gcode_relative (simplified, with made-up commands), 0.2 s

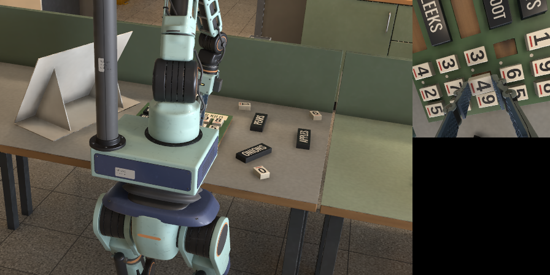R 373 28 63, -8 11 -99, 100 1 -8, 43. Base. Camera -1236 -390 850, 87 21 -45, 26 -96 6

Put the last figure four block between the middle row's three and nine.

G91 G1 X-0.1 Y1.2 Z-8.6 A0.0 B0.0 C0.0 S33.5
